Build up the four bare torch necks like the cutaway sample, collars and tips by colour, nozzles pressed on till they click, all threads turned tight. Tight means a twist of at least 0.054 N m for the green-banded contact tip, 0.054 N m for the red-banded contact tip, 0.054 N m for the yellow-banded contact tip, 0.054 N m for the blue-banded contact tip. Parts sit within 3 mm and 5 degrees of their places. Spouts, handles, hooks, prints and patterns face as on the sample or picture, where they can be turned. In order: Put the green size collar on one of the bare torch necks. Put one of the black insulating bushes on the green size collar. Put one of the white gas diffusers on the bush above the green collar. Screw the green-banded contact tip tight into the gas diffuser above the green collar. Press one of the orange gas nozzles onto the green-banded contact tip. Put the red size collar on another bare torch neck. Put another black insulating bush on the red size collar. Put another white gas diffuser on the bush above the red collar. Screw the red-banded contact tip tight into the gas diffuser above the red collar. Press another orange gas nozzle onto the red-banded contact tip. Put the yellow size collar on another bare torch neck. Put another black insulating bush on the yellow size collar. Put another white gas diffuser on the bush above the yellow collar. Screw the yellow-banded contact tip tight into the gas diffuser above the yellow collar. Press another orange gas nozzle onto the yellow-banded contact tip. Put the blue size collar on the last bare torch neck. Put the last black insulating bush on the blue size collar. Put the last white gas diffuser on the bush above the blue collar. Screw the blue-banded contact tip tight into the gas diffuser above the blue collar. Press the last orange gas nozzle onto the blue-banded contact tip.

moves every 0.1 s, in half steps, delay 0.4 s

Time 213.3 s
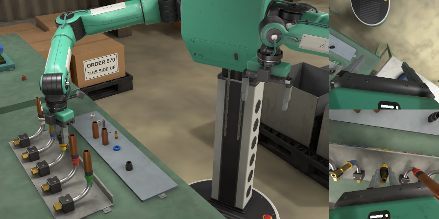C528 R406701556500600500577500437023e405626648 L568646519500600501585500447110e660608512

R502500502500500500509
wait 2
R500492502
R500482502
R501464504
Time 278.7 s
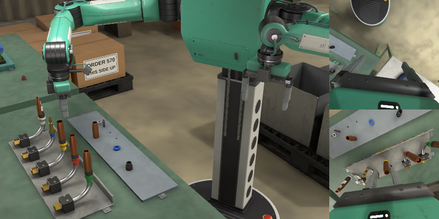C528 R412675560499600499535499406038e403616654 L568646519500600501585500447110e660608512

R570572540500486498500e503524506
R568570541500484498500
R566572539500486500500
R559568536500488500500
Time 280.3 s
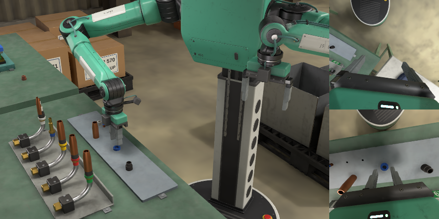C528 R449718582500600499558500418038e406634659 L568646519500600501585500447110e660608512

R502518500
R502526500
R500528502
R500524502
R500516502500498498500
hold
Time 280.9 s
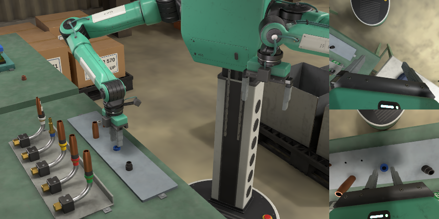C528 R450720582500600499559500419038e406635658 L568646519500600501585500447110e660608512

R500502502500500500500
hold
hold
hold
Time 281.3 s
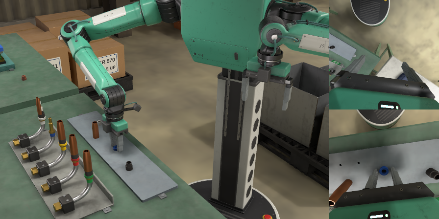C528 R450726581500600499559499419038e407637658 L568646519500600501585500447110e660608512

R500498502500500500462
hold
hold
hold
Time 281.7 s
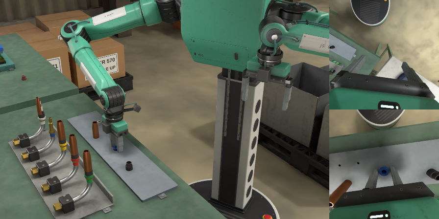C528 R449726581500600500559499419038e407637658 L568646519500600501585500447110e660608512

R500492502
R500484502
R496468501
R486450500e491470508
R470436501500498500500
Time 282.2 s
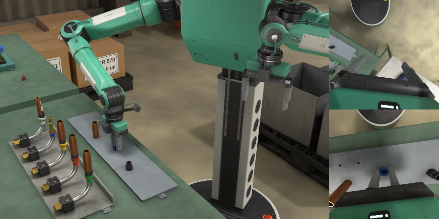C528 R449726581500600500559500419026e407637658 L568646519500600501585500447110e660608512

R447430499500496500500
R431430498500492500500
R418436498500488500500
R414444499500486500500
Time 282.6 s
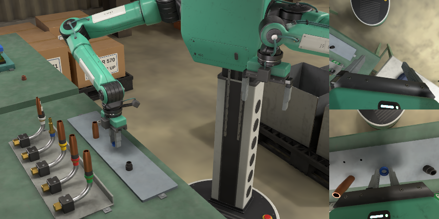C528 R448720581500600499559499419026e405634659 L568646519500600501585500447110e660608512

R412448497500486502500
R410450498500486502500
R410450496500486502500
R410452498500486500500
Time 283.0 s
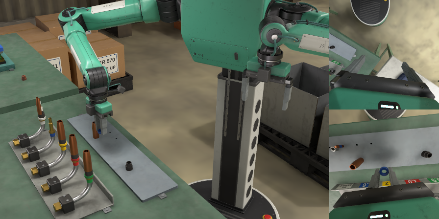C528 R434705581500600499564499423026e404625666 L568646519500600501585500447110e660608512

R414454497500486500500
R420460498498488502500
R431470498498492502500
R445486500e498490490
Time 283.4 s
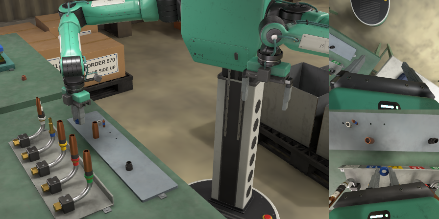C528 R414694580500600500571500430026e403620671 L568646519500600501585500447110e660608512

R461502499
R478508500
R494510501
R500506502
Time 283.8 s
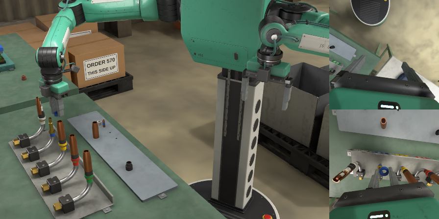C528 R397686580500600499577500437026e403617672 L568646519500600501585500447110e660608512

hold
hold
hold
hold
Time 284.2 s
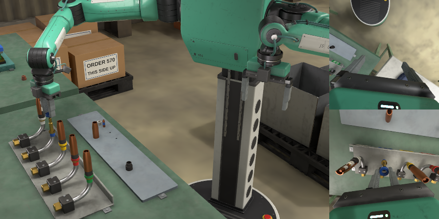C528 R391688579500600499577500437026e403617671 L568646519500600501585500447110e660608512

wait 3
R502500500
hold
R502502500
R502506502
R502508502
R500510502
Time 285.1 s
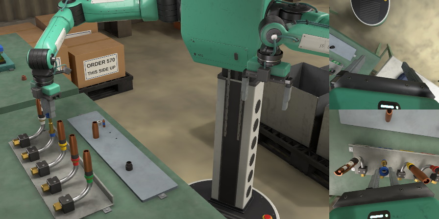C528 R391688579499600499577500437026e403617671 L568646519500600501585500447110e660608512

R500510502
R502508502
R502508502
R502508502
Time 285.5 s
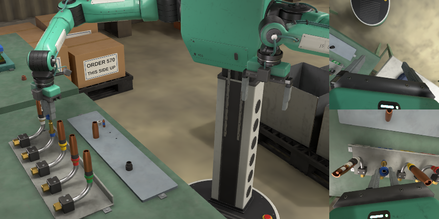C528 R391690579499600499577500437026e403618671 L568646519500600501585500447110e660608512

R502510502
R502510502
R500508502
R500508502
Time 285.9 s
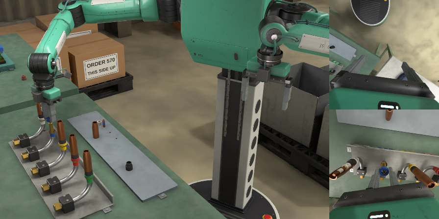C528 R391692579499600499577500437026e403618671 L568646519500600501585500447110e660608512

R502508502
R502508502
R500508502
R500510502
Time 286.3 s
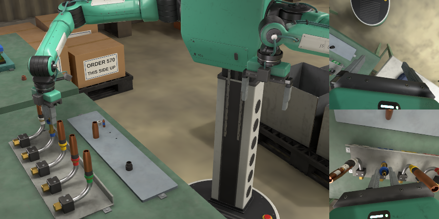C528 R391695579499600499577500437026e403619670 L568646519500600501585500447110e660608512

R502510502
R502508500
R500508500
R500508502
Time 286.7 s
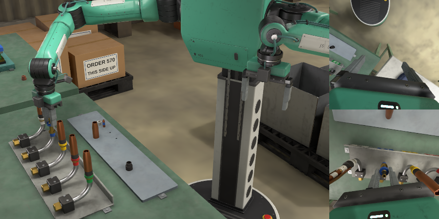C528 R391697579499600499577500437026e403620670 L568646519500600501585500447110e660608512

R502508502
R502510502
R502510502
R502508502
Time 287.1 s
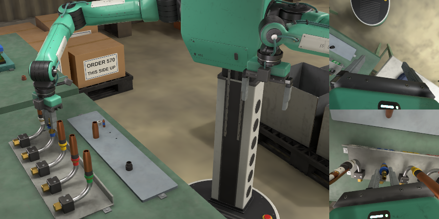C528 R391699579500600499577500437026e403621669 L568646519500600501585500447110e660608512

R502508502
R500508500
R500506500
hold
